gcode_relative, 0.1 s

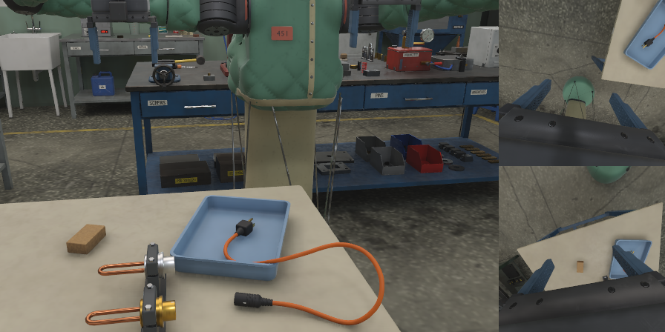R 585 -446 1170, 0 0 -100, 0 100 0, 110. L 635 91 1204, 0 0 -100, 0 -100 0, 110. Camera 1609 -268 1299, -93 8 -35, 8 100 0

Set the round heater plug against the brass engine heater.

T1 G91 G1 X0.5 Y-0.1 Z0.2
T2 G91 G1 X0.4 Y-0.1 Z-0.3
